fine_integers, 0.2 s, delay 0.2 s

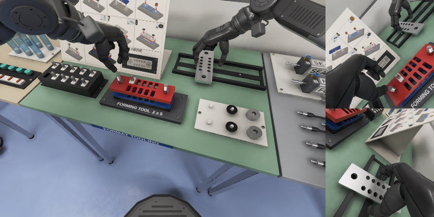R 627 -174 42, 0 0 -100, 28 96 0, 72, tips 15 3 124, 24 90 125, 6 90 125, -10 40 66, -22 39 60. L 506 123 125, 7 -3 -100, -85 52 -7, 18, tips 16 -30 124, 24 -63 125, 6 -63 125, -10 -42 62, -22 -40 57. Camera 161 -1 396, 58 0 -82, 0 -100 0
62701,-17428,4233,-4506,-31080,-54,7183,1499,313,12441,2389,9006,12543,649,8986,12538,-1010,4033,6585,-2159,3873,5956,50581,12349,12526,-15116,26954,-885,1807,1554,-2990,12440,2388,-6271,12523,571,-6322,12538,-984,-4157,6235,-2187,-4007,5689

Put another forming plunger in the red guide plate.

62712,-17344,4223,-4505,-31077,-24,7178,1494,284,12446,2381,8985,12537,646,9005,12540,-1013,4039,6592,-2134,3866,5953,54035,22441,11504,-15125,26961,-890,1866,1458,-2985,12432,2389,-6338,12526,671,-6337,12537,-982,-4152,6395,-2183,-4005,5850
